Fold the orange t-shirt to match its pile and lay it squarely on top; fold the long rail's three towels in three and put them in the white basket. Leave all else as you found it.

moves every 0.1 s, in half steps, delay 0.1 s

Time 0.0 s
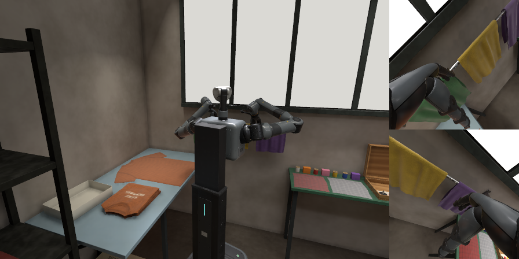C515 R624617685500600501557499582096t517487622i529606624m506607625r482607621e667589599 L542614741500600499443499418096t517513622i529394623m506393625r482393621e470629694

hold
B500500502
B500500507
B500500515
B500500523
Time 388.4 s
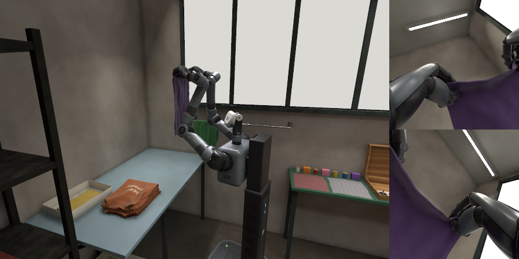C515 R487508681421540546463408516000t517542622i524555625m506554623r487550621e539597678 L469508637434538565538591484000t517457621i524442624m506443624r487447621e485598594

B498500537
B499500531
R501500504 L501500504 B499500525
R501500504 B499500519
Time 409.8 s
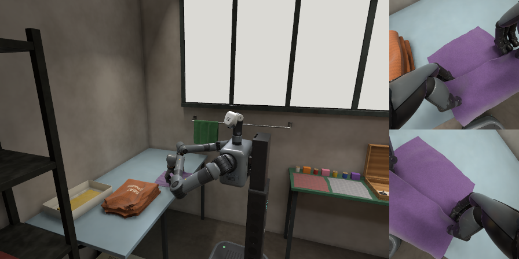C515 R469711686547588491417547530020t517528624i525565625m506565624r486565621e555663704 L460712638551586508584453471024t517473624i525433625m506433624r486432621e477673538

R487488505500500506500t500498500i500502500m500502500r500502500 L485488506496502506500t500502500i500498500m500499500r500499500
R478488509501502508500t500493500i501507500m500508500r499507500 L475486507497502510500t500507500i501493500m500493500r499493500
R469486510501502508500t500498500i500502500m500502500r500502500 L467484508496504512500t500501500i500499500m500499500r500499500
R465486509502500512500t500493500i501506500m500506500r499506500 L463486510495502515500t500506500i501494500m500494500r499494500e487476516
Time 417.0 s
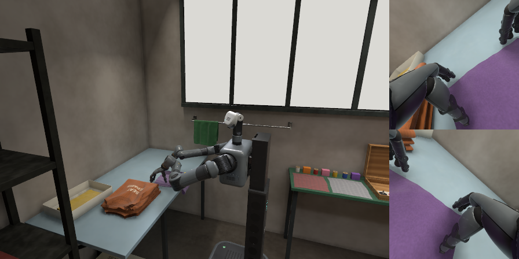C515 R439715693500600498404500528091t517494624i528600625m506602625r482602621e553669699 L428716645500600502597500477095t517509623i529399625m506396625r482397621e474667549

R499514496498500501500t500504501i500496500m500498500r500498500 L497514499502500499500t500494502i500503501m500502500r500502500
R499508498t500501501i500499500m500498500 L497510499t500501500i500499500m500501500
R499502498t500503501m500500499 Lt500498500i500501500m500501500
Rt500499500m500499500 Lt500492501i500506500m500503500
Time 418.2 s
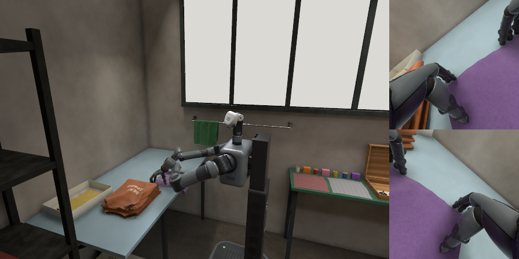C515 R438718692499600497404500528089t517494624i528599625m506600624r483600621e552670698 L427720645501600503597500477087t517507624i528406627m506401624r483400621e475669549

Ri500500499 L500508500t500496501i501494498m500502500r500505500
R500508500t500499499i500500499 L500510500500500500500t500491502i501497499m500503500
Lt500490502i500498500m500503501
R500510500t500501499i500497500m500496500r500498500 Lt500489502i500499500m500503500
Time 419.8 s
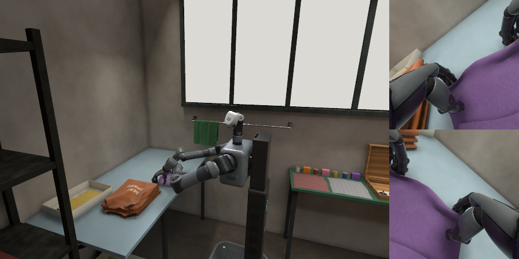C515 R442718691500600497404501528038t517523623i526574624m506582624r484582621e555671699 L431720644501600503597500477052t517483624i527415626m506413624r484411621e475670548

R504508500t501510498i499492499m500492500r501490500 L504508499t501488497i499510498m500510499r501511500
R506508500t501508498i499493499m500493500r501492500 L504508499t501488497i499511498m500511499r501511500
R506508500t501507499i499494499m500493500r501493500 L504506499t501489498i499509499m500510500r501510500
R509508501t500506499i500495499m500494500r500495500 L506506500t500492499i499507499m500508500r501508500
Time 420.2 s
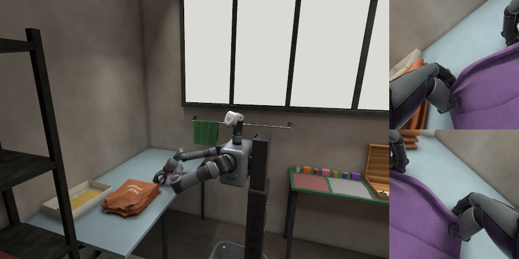C515 R443719691499600497404500528016t518535620i525564623m506571623r485570621e556671700 L432720643500600503597500477028t518470621i526427624m506425623r485423621e476671547

R509508501t500505499i500495499m500495500r500495500 L506506500t500493499i500506499m500507500r501507500
R508508499t500505499i500495500m500495500r500496500 L506506500t500494499i500506500m500506500r501506500
R508508499t500504499r500496500 L504508500t501494499i500506500m500506500r501506500
R506510500t500504499i500494499m500496500r500497500 L504508500m500505500r500505500
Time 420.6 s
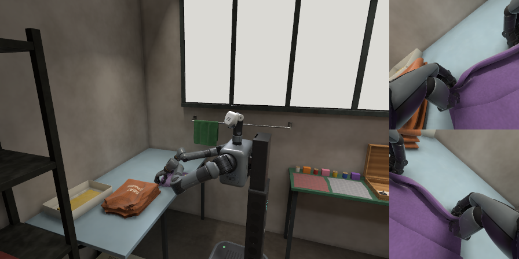C515 R444719690499600497404500528007t518540620i525561623m506565623r486564621e558672700 L433721643500600503597501477012t518462620i525434623m506433623r486432621e476671546

R504510500t500505499i499493498m500496500r500496500 Lt500495499i500505499m500505500r500505500
L502508499t500495499i500505499m500505500r500504500
Rt500505499 Lt500495499i500506499r500504500
Rt501506498i499492498m500498499r500498500 Lt500494499
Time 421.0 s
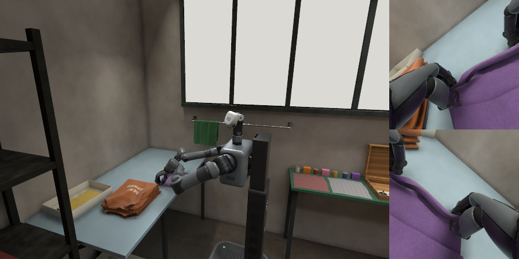C515 R445719690499600497404500528003t518541620i525561623m506562623r486560621e559672700 L433721643500600503597501477006t518460620i525437623m506437623r486438621e476672546

Rm500497499 Li500506498m500505499r500502500
Rr500498500 L500510500t501493498i499507498r500502500
Lm500506499r500502500
Ri499491498m500498500
hold
Rt501507499r500499500 Lt501492498i499508498r500501500
R503510501t501508498i499491497m500497499 L502510499
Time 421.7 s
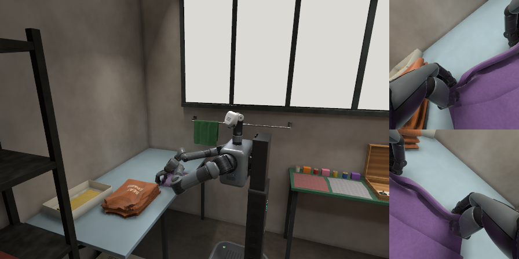C515 R445718690499600497404499528002t518541620i525559624m506560623r487557621e559672700 L433720643499600503597501477005t518459620i525437624m506438624r486441621e476671546

R503506501498500501500r500498500 L502504499500500500500m500506498r500501500
R504500500497500503500t501508497i499490497m500496499 L502498499503502501500t501491497m500507498r500502500
R507490502498500505500 L504490499503502503500i499509497
R509482501498500507500 L506480500504502505500
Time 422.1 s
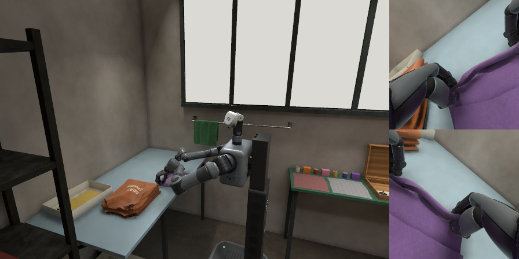C515 R446718690497600496404498528001t518542620i525560624m506559623r487556621e560672701 L434720643499600504597502476004t518459621i525438624m506439625r487443621e476672546

R513478501500500511500t501509497i499490496r500499500 L510476498504502509500
R515478501501500515500m500497499 L512480498505502513500
R516482498501500519500 L515484499506504517500
R519486499503500520500i499490497 L516488498507504519500
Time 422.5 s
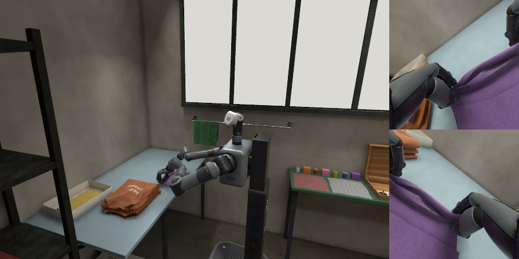C515 R448713690487599496405489528001t518542621i525559624m506558624r487555621e566673703 L436715643491599508596511475004t518459621i525438624m506439625r487443621e476672543

R521488498503502520500 L518490497507502519500m500507497
R523488498503502520500r500499500 L521490498508502521500
R525490497504500522500t501510497i499489496m500496499 L520492497506502521500
R526492496504500522500 L520494497505502519500
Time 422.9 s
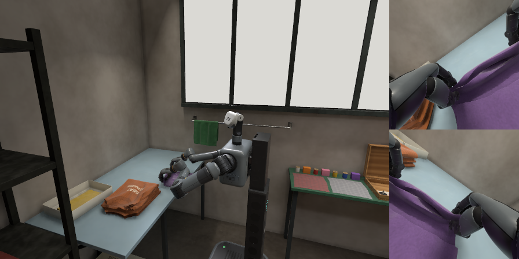C515 R453710690469595500408471528000t517542621i525559625m506558624r487554621e578677703 L440712643474595514592529474004t518459621i525438624m506439625r487443621e478674538

R525496497503500520500 L520496497505502519500e503504486
R522500496503500520500t501510496i499488496r500499500 L518498495506502521500e502504489
R520502497504500522500t501511496m500496498 L516500496506502521500
R520502497504500522500 L516500496506502521500
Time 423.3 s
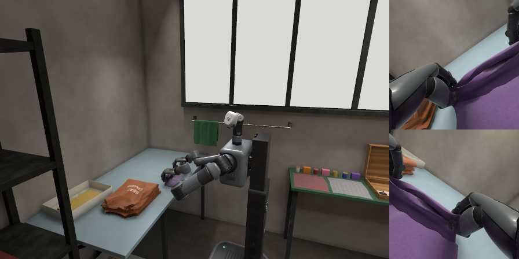C515 R457709689457590502413458527000t517542621i525559625m506558624r487553621e586681700 L443712642461590518587542474004t518459621i525438624m506439625r487443621e478675536

R520502497504498522500 L516500496506502521500
R518504495506498521500m500495498 L518502495507502519500
R518504495505500519500r500499500 L516502496507500519500
R518504497503500520500 L514502497505500519500
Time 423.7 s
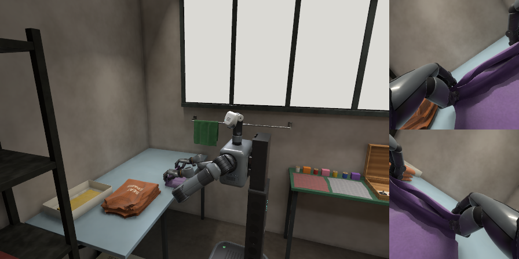C515 R461709688443582505421443524000t517542621i525559625m506558624r487553621e595689693 L446711641448582523579556476004t518459621i525438624m506439625r487444621e480678534

R516502498503498520500 L515502499505502519500
R514504497505500518500i499487495 L512502498505500518500
R512504498503500514500 L510502498505500513500e501500502
R510502498502500510500 L508502499504502509500
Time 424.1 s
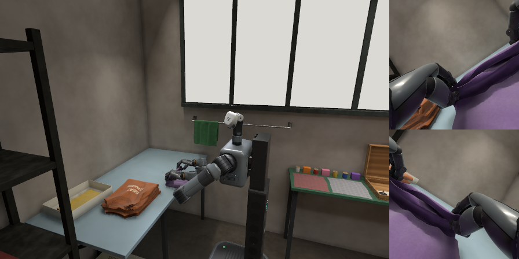C515 R464709688431572507430432521000t517542621i525559625m506558624r487552621e603699678 L449711641437573527570568478004t518459621i525438624m506439625r487444621e481680534

hold
L500500500501500502500
hold
hold
R509502496500500506500 L506504498502500506500
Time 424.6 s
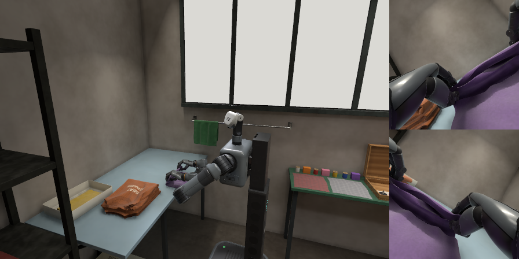C515 R465709688430571508432430521000t517542621i525559625m506558624r487552621e603701675 L449711641435571528568570478004t518459621i525438624m506439625r487444621e481680534

R521506494502500512500 L513506495502500510500
R525508493505502513500 L517508494502500512500
R521506494504504511500 L515506494504502509500
R514504497501502502500t501506498i499490497m500497499r500502500 L509504496501502502500
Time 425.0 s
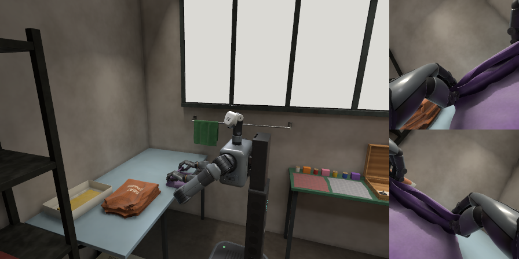C515 R468710687425566509437425520000t517542621i525559625m506558624r487552621e606705664 L451712640431567529563575479004t518459621i525438624m506439625r487444621e482681535

R506500500497502493500t500497501i500497499m500501500r499506500e512486538 L506500498497502493500
R504498500496502489500t500488502i500504499m500505500r499508499 L506496498496502489500t500496499i499506498m500505498r500499500
R504496500498502488500t499491502i500501499m500503500r499507500 L506496498496502489500t499505502i500501500m500500499r500495500
R504494499498502488500t499486501i501508499m500507500r499510500 L506496498496502489500t499515503i500495501m500494500r499491500
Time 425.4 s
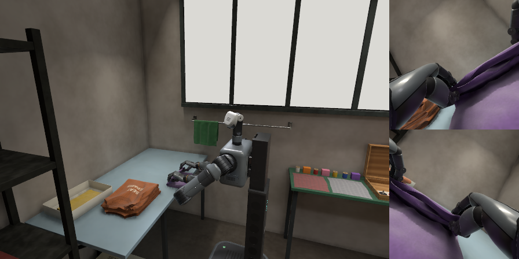C515 R470711686427568510435427522004t517538622i525559625m506559624r487557621e608704667 L453712640434569530565572478004t518459621i525438624m506439625r487443621e482681533

R504496499498502488500t500495501i500503500m500502500r500505500 L506496498496500489500t499512502i500498500m500497499r499493500
R504498499498502488500t500493500i501507500m500507500r499508500 L504496499496500491500t499516501i501492500m500492500r499491500
R504498499498502488500t500499500i500502500m500503500r500503500 L504498499496500489500t500504500i500499500m500499500r500498500
R506498498496502484500t500494500i501507500m500508500r499507500 L504498499494500485500t500506500i501494500m500494500r499494500e496492500
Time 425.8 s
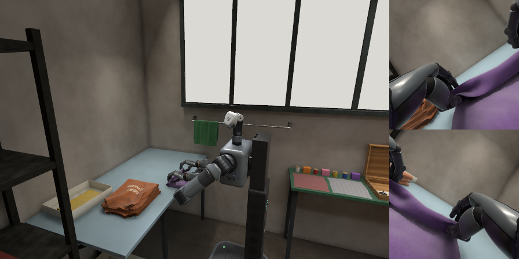C515 R471710686434574510429434525021t517528624i525565624m506565624r486565621e609698677 L454712639440575528571566475022t517473624i525434624m506434624r486435621e482681532

R506496498495500481500t500498500i500502500m500502500r500502500 L506498498494500483500t500501500i500498500m500498500r500497500
R506498498494500479500t500493500i501507500m500507500r499507500 L506496498492500479500t500507500i501492500m500492500r499492500
R506498498495502476500t500498500i500502500m500502500r500502500 L506498498491498478500t500502500i500498500m500498500r500498500
R506496498494502474500t500493500i501507500m500507500r499507500 L508496499491498478500t500506500i501494500m500494500r499494500
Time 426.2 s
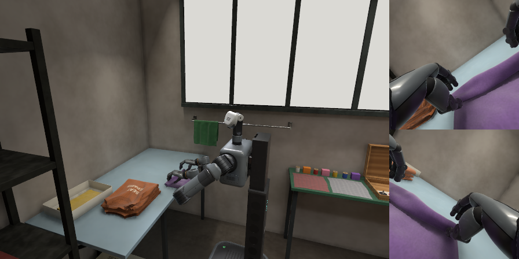C515 R473710686445583507421445528031t517523624i526571624m506571624r485571621e607690689 L456712639451584524579554472032t517478624i526429625m506429625r485429621e482679531

R506496498494500474500t500498500i500502500m500502500r500502500 L508496499491500476500t500502500i500499500m500498500r500498500
R506498498494500474500t500493500i501507500m500506500r499507500e473458542 L506496498491500476500t500507500i501493500m500493500r499493500e491490505
R506496498494502474500t500498500i500501500m500501500r500501500 L504496499491500476500t500502500i500498500m500498500r500498500
R505496496494502474500t500493500i501506500m500507500r499506500 L504496499489500476500t500507500i501493500m500494500r499494500
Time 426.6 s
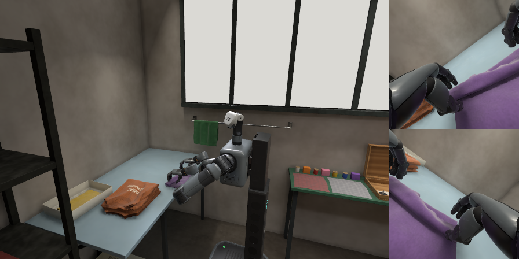C515 R475710685462592504412462530041t517518624i526576624m506576625r485576621e602681699 L458711638467593517588537469042t517483624i526424625m506424625r485424621e481678532

R503496497495500476500t500498500i500501500m500502500r500501500 L504496499490500478500t500502500i500499500m500499500r500498500
R504496499495500476500t500493500i501507500m500507500r499507500 L504496499491498478500t500507500i501493500m500493500r499493500
R504496499494500474500t500498500i500502500m500501500r500502500 L504496499491498478500t500502500i500499500m500498500r500498500
R504496499495500476500t500493500i501507500m500506500r499507500 L504496499491500478500t500507500i501493500m500493500r499494500
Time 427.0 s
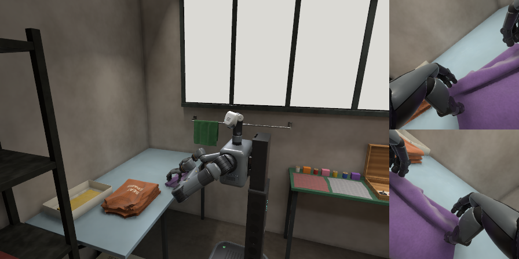C515 R476710684480598500407481533051t516513624i527581624m506581625r484581621e595675704 L459711637484598510593519467052t517488624i527419625m506419625r484419621e480677534

R502496499497500480500t500498500i500501500m500501500r500501500 L502498499492500479500t500502500i500499500m500498500r500499500
R501498497496500484500t500493500i501506500m500507500r499506500e476484509 L502498499494500485500t500507500i501493500m500493500r499493500
R501498497498500488500t500490500i501509500m500510500r499509500 L502496499496500489500t500509500i501491500m500491500r499491500
R502498499500500494500r499509500 Lr499491500
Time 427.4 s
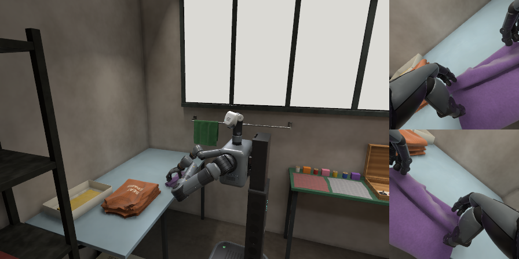C515 R477709684495600497406497533061t516508624i527586624m506586625r484586621e589671707 L460711637499600504594503467063t516493624i527414625m506413625r484414621e479677536

hold
hold
hold
R507498497499500496500 L491500504499500498500
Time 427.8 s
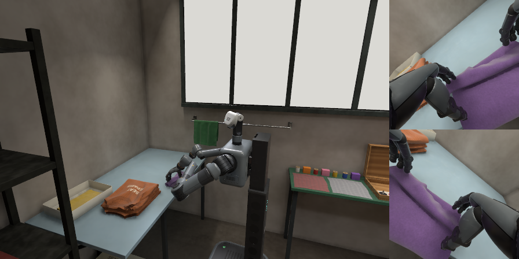C515 R478709684498600497406499533079t516499624i528594624m506595625r483595621e588671707 L461710637501600503594500467079t516501624i528406625m506405625r483405621e479676537

R515500494497500493500 L479500508498500494500
R517504494497500493500 L479502508497500493500e491488510
R516508496497500493500 L487508505497500493500
R510514498498500494500 L494514502498500494500
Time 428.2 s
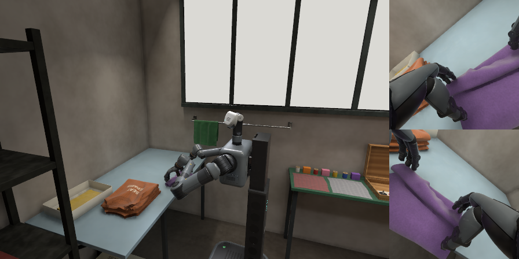C515 R481710682503600495406505533080t516498624i528594624m506595625r483595621e588670707 L457711638505600501594495467080t516501624i528406625m506405625r483405621e478675539

R506520498499500496500 L501518502
R506516498 L506514498
R507506497 L509506496
R513500495 L516502496
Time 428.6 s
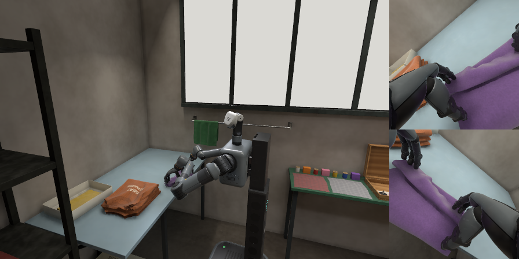C515 R483713682505600494406507533080t516498624i528594624m506595625r483595621e589671707 L458714638507600501594493467080t516501624i528406625m506405625r483405621e478675539

R517500494501500502500 L519500495
R519500493 L523500493501500502500
R519500493 L525502493
R521500492501500502500 L525502493
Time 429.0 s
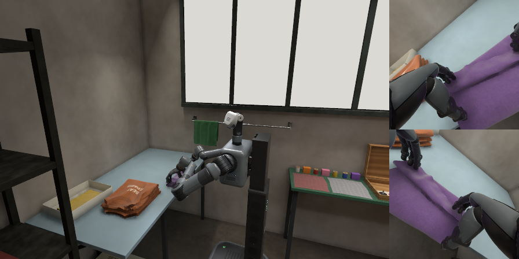C515 R486713681504600494406506533080t516498624i528594624m506595625r483595621e592670707 L462714637506600501594494467080t516501624i528405625m506405625r483405621e479677538

R521500492 L525502493501500502500
R521502494 L525502493
R521502494501500502500 L525502493
R519502493 L525502493501500502500
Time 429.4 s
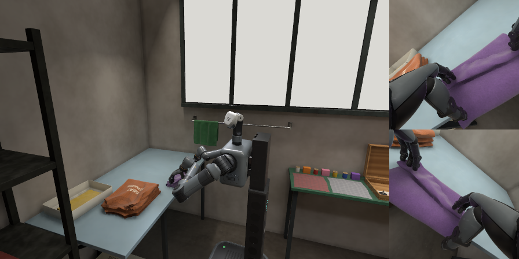C515 R491713679503600495406505533080t516498624i528594624m506595625r483595621e597669707 L467714635505600502594496467080t516501624i528406625m506405625r483405621e480678536

R519502493 L526502494
R521502492501500502500 L526502494501500502500e502502495
R521502494501500504500 L525502493501500504500e502500495
R521502494502502506500 L525500493502500506500
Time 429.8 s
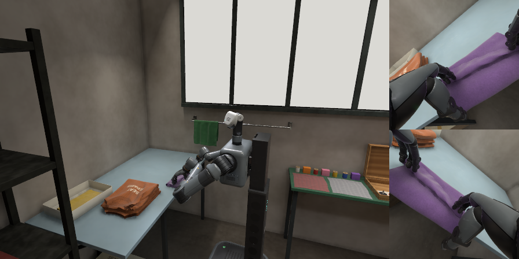C515 R495714678501600495406503533080t516498624i528594624m506595625r483595621e602668706 L473715634503600503594498467080t516501624i528406625m506405625r483405621e481680535

R521502492502500506500 L527504492502500506500
R521504492502500506500 L527502492502500506500
R521504492502500506500 L525502493500500504500
R519502495502500506500 L525504493501500504500
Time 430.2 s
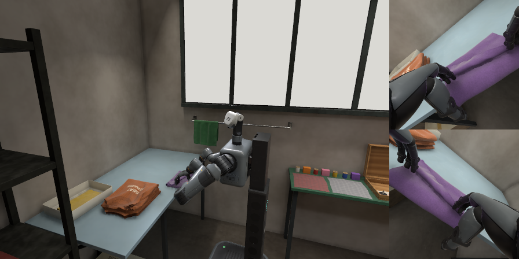C515 R499714676497600497406498533080t516498624i528594624m506595625r483595621e608667705 L479715632499600504594502467080t516501624i528406625m506405625r483405621e483681534

R519502495502500506500 L527504492502500506500
R521504492502500506500 L525504493502500506500
R517504489502500506500e529526476 L526504494502500506500
R508500482500496506500e534592431 L521502494
